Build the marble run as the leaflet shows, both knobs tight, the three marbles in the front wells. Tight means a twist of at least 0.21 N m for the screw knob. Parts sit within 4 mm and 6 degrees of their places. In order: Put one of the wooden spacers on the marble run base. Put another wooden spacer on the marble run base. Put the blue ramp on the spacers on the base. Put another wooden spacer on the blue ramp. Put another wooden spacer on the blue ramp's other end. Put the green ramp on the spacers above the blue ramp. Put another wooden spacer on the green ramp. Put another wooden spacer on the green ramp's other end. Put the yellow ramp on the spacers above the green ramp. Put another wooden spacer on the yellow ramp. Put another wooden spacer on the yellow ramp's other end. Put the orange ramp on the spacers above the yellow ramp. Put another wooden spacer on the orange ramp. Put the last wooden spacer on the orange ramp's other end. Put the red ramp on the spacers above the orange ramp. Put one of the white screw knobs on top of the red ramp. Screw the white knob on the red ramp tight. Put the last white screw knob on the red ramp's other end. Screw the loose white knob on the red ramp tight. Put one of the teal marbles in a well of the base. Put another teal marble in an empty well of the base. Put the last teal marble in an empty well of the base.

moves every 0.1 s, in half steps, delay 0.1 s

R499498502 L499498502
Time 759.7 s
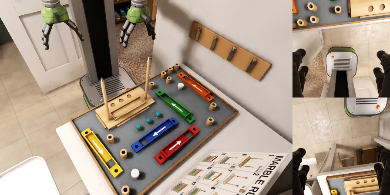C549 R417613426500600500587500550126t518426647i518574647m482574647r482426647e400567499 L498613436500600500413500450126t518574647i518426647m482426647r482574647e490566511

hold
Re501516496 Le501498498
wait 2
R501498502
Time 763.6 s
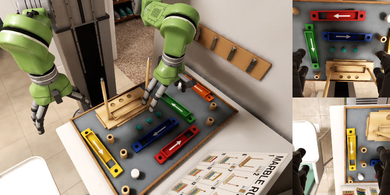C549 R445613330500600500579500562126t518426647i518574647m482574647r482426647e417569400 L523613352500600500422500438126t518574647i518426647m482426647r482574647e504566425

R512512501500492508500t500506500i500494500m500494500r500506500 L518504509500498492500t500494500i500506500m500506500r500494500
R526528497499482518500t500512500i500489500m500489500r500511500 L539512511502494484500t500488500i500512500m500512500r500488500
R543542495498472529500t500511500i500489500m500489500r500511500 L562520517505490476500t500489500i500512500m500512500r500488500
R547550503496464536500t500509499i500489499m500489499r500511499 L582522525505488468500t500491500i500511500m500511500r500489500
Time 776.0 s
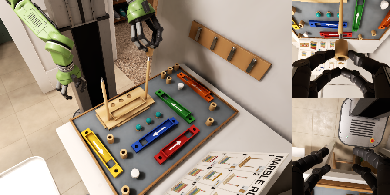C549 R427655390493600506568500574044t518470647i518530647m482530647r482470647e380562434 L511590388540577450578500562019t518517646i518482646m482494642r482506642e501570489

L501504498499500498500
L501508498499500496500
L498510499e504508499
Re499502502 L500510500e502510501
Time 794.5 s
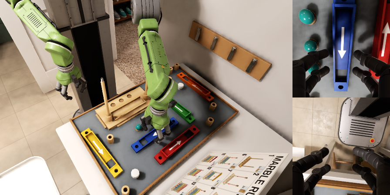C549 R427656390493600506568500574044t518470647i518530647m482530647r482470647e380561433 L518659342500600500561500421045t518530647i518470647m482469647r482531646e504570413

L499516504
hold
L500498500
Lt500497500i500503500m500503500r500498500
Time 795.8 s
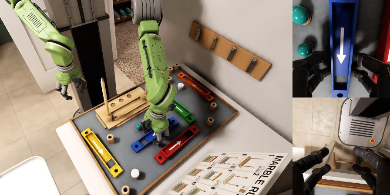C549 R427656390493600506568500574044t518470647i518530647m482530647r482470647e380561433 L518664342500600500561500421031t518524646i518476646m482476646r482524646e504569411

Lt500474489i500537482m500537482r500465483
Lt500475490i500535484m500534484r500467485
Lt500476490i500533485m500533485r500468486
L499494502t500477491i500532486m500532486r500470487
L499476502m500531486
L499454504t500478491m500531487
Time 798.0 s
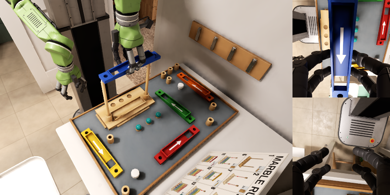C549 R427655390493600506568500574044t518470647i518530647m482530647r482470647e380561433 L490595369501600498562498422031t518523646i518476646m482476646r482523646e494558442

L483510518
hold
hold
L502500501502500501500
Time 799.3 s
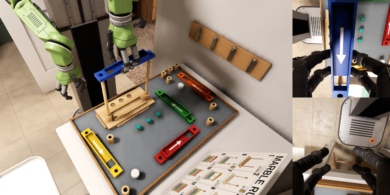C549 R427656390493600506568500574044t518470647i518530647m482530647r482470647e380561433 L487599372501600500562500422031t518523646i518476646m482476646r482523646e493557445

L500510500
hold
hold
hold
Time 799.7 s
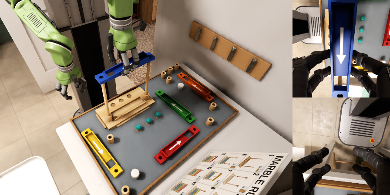C549 R427656390493600506568500574044t518470647i518530647m482530647r482470647e380561433 L487601372501600500562499422031t518523646i518476646m482476646r482523646e493559445

L501520502
L501542502
L501564502
L500578500
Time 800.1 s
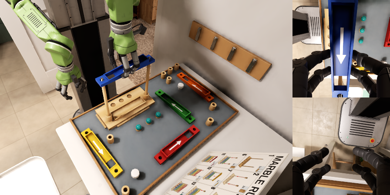C549 R427656390493600506568500574044t518470647i518530647m482530647r482470647e380561433 L487605372501600500562500422031t518523646i518476646m482476646r482523646e493561446

L500590500
L500596500
L501598502
L501598502
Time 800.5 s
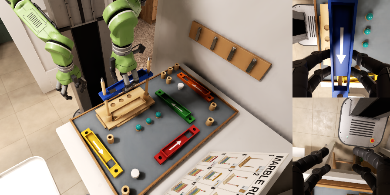C549 R427655390493600506568500574044t518470647i518530647m482530647r482470647e380561433 L487624372501600501562500422031t518523646i518476646m482476646r482523646e493569448

L499594502
L500586500
L502570501
L502550501t500482494i500524491m500524492r500477492
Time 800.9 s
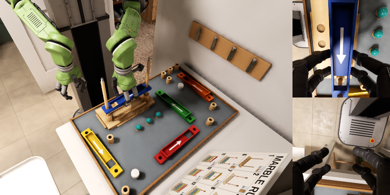C549 R427656390493600506568500574044t518470647i518530647m482530647r482470647e380561433 L487645372501600501562500422031t518523646i518476646m482476646r482523646e493575448

L499526502t500494498i500509498m500508498r500492498
Lt500501500i500499500m500499500r500501500
Lt500501500i500499500r500501500
Lt500502500i500499500m500499500r500501500
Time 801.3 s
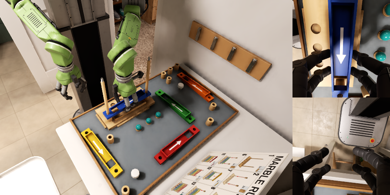C549 R427656390493600506568500574044t518470647i518530647m482530647r482470647e380561433 L487651372501600500562500422033t518524646i518475647m482475647r482524646e493576447

Lt500502500i500499500m500498500r500502500
Lt500505500i500495500m500495500r500505500
Lr500505500
hold
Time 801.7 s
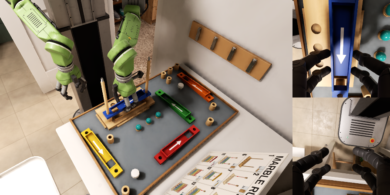C549 R427656390493600506568500574044t518470647i518530647m482530647r482470647e380561433 L487651372501600500562499422041t518528646i518472647m482471647r482528646e493576448

hold
Lt500501500
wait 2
L504476499
L514454494499498502500t500498500i500503500m500503500r500498500
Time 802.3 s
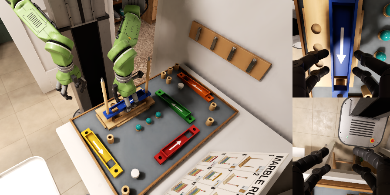C549 R427656390493600506568500574044t518470647i518530647m482530647r482470647e380561433 L487651372501600500562500422046t518531646i518469647m482469647r482531646e493576448

L547456480493488509500t500497500i500506499m500505499r500495499
L578472468488478513500t500489498i500517496m500517496r500483496
L597486465485472517500t500499500i500503500m500502500r500498500
L604496469483472516500i500497501m500497501r500503501
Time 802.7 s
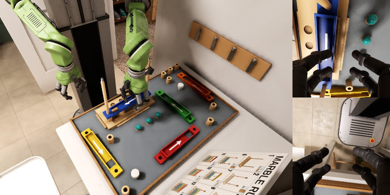C549 R427656390493600506568500574044t518470647i518530647m482530647r482470647e380561433 L499643367494600494571500429029t518524645i518479645m482478645r482521644e495575447

L609506481482472514500i500492502
L609510489480470511500r500504501
L607510495480470511500
L607504495478470511500
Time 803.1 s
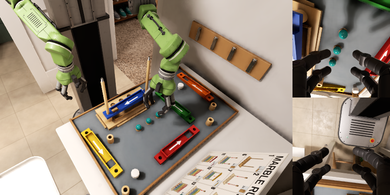C549 R427656390493600506568500574044t518470647i518530647m482530647r482470647e380561433 L522644362486597478584500446040t518528646i518473647m482473646r482527646e500576446

L607500497478470511500
L606498499477470508500
L608498501478470506500
L607500505478472506500
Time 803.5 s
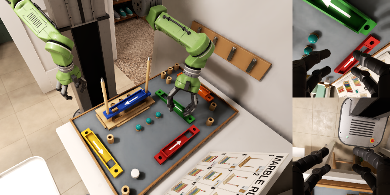C549 R427656390493600506568500574044t518470647i518530647m482530647r482470647e380561433 L545644361485590460594501466040t518528646i518472647m482472646r482528646e506576446

L607498509478472504500
L605500511479472502500
L600504507479472500500
L589510502481476501500
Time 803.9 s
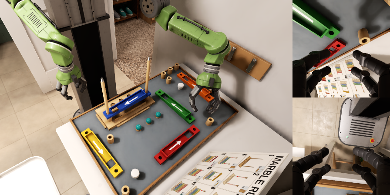C549 R427655390493600506568500574044t518470647i518530647m482530647r482470647e380561433 L569644362491582443599501486040t518528646i518472647m482472646r482528646e514576445

L556522493487484501500
L525530484494492498500e520506487
L506522487499496498500
hold
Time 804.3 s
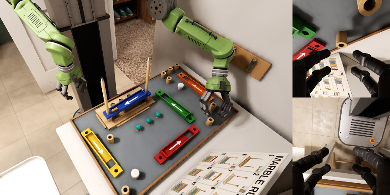C549 R427656390493600506568500574044t518470647i518530647m482530647r482470647e380562434 L580649360497577436600500496040t518528646i518472647m482472646r482528646e521576442

L496498499
hold
hold
hold
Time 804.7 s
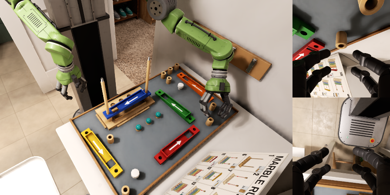C549 R427655390493600506568500574044t518470647i518530647m482530647r482470647e380562434 L580649360498577436600500497040t518528646i518472647m482472646r482528646e521577442

hold
L498500499
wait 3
L498514491
L497530482
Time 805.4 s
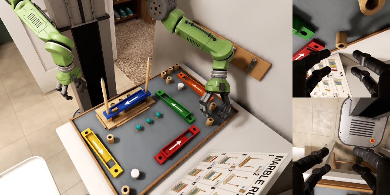C549 R427656390493600506568500574044t518470647i518530647m482530647r482470647e380562434 L580649360498577436600500496040t518528646i518472647m482472646r482528646e521577442

L498536485
L500534494
L499520498
hold
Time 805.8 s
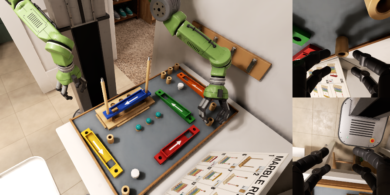C549 R427656390493600506568500574044t518470647i518530647m482530647r482470647e379562434 L580656357498577436600500496040t518528646i518472647m482472646r482528646e525576438

L499498502
Lt500498500i500503500m500502500r500497500
Lt500492500i500509500m500508500r500492500
Lt500489500i500512500m500512500r500488500
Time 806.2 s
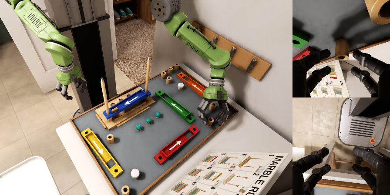C549 R427656390493600506568500574044t518470647i518530647m482530647r482470647e380562434 L580657357498577436600500496039t518528646i518473647m482473646r482527646e525576438

Lt500489500i500511500m500511500r500489500
Lt500497500i500505499m500505499r500495499
Lt500495498i500510496m500508497r500492497
Lt500491495i500517492m500512494r500487494
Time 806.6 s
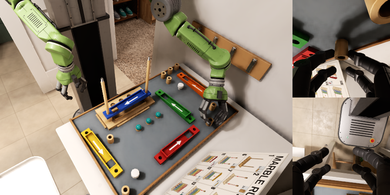C549 R427656390493600506568500574044t518470647i518530647m482530647r482470647e380562434 L580657357498577436600500496021t518518647i518481647m482484646r482516646e525576438

Lt500489496m500512495
Lt500487495i500516494m500509496r500490496
Lt500487496i500515495m500505499r500495499
hold
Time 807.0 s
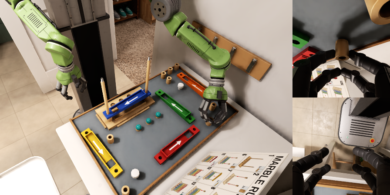C549 R427656390493600506568500574044t518470647i518530647m482530647r482470647e380562434 L580657357498577436600500496019t518519646i518484646m482493642r482506642e525576438

Lt500488496
hold
L498494501i500517494r500495498
L498474501
L494452498
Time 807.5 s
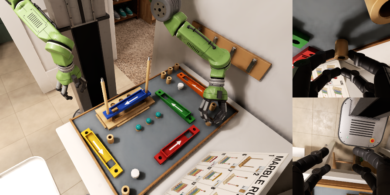C549 R427656390493600506568500574044t518470647i518530647m482530647r482470647e380562434 L580657357498577436600500497019t518518646i518483646m482493643r482506643e525576438

L474438495500498500500
L448432492500496500500
L425438487498494501500
L411444485498492501500
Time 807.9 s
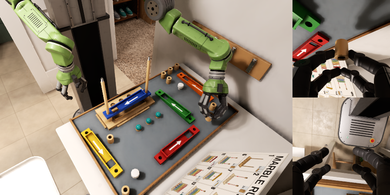C549 R427656390493600506568500574044t518470647i518530647m482530647r482470647e380562434 L575645356499577436600500498019t518518646i518483646m482493643r482506643e517577443

L405448490500492500500
L406446494500492500500
L408444503498492501500
L409442512498490501500
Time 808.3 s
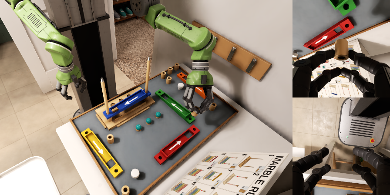C549 R427656390493600506568500574044t518470647i518530647m482530647r482470647e380562434 L555633353504577436600499505019t518518646i518483646m482493643r482506643e503578451

L417438522498492501500
L422436532498494501500
L431434545
L441432554500498500500
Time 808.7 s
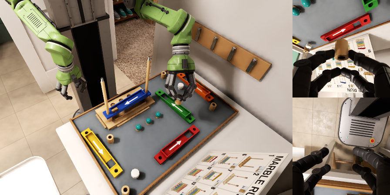C549 R427656390493600506568500574044t518470647i518530647m482530647r482470647e380562434 L537619358508576435599500512019t518518646i518483646m482493643r482506643e492576464

L448430560
L452430561501500502500
Re500498500 L453430564501500502500e478484558
L454432562
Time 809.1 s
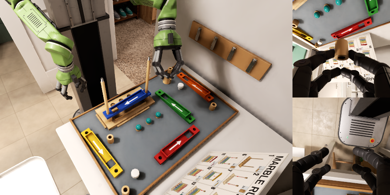C549 R427656390493600506568500574044t518470647i518530647m482530647r482470647e380562434 L525604370509576436599500513019t518518646i518483646m482493643r482506643e486571478

L452436559502500501500
L453446555
L457472544
L465500530
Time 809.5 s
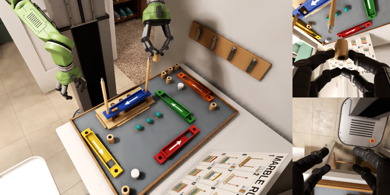C549 R427655390493600506568500574044t518470647i518530647m482530647r482470647e380562434 L515590383510576436599500514019t518518646i518483646m482493643r482506643e483565492

L480508513
hold
L501502498
hold
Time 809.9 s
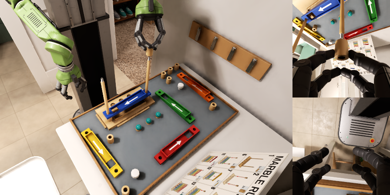C549 R427655390493600506568500574044t518470647i518530647m482530647r482470647e380562434 L510590388509577436599500514019t518518646i518483646m482493643r482506643e484563498

hold
L500500500
L500502500502500501500e503508497
L501506496e505514491
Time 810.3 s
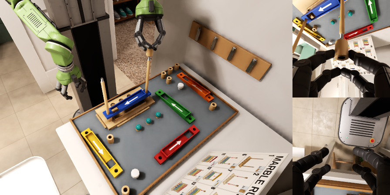C549 R427655390493600506568500574044t518470647i518530647m482530647r482470647e380562434 L510590387509577436599500514019t518518646i518483646m482493643r482506643e484563498

L501510496502500501500
Re500498500 L501510498e504512495
Re501496498 L501512498e503512497
Re501496498 L501512498e502510499
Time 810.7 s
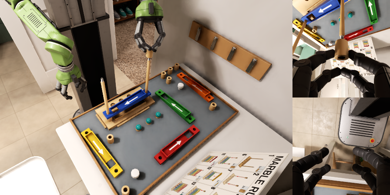C549 R427655390493600506568500574044t518470647i518530647m482530647r482470647e379562434 L510592387509577437599500514019t518518646i518483646m482493643r482506643e484565497

L500512500e502506501
L500510500e502504501
Re500500500 Le501504498
hold
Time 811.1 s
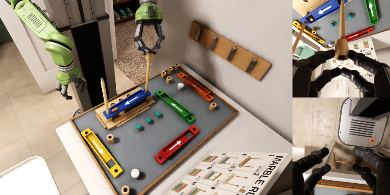C549 R427656390493600506568500574044t518470647i518530647m482530647r482470647e380562434 L510594387509577437599500514019t518518646i518483646m482493643r482506643e484567497

hold
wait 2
L502500501
hold
L502500499
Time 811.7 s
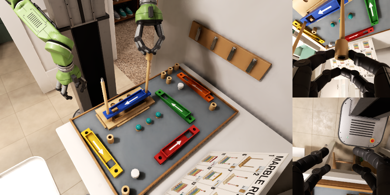C549 R427655390493600506568500574044t518470647i518530647m482530647r482470647e380562434 L510594387509577437599500514019t518518646i518483646m482493643r482506643e484567497

hold
hold
hold
Re504488499 L500518500
Re505486497 L500540500e500504508
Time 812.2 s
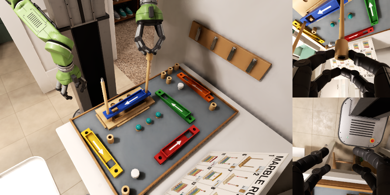C549 R427656390493600506568500574044t518470647i518530647m482530647r482470647e380562434 L510595387509577437599500514019t518518646i518483646m482493643r482506643e484567497

Re502492499 L502560501e500520508
L502574499e500522508
L500584500
L500592500
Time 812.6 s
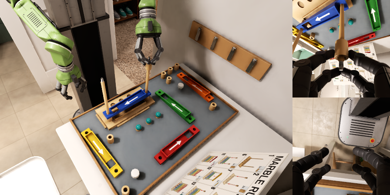C549 R427656390493600506568500574044t518470647i518530647m482530647r482470647e380560433 L510609387509577437599500514019t518518646i518483646m482493643r482506643e484570499

L500594500
L500592500
L500588500
L500582500
